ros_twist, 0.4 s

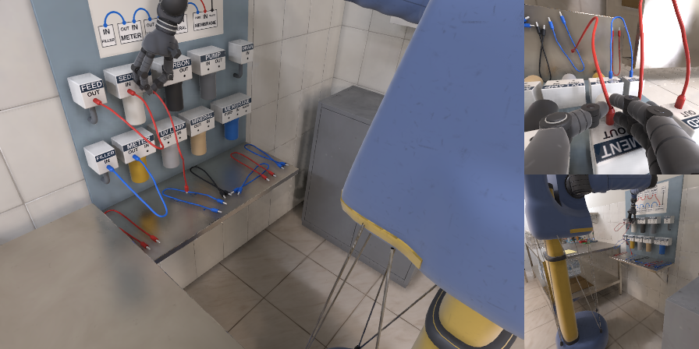R 883 192 1220, 17 34 -93, -5 94 34, 3, tips 0 -16 176, 15 5 178, -15 14 178. Base. Camera -124 678 1644, 58 -58 -57, -69 -73 4

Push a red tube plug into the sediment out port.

twist: {linear: {x: -0.014, y: -0.002, z: -0.002}, angular: {x: 0.00, y: 0.00, z: 0.00}}
gripper: {position: 0.000}
thumb: {thumb_x: 0.000, thumb_y: 0.000, thumb_z: 0.000}
index: {index_x: 0.000, index_y: 0.000, index_z: 0.000}
middle: {middle_x: 0.000, middle_y: 0.000, middle_z: 0.000}
cmd_vel: {linear: {x: 0.000, y: 0.000}, angular: {z: 0.000}}
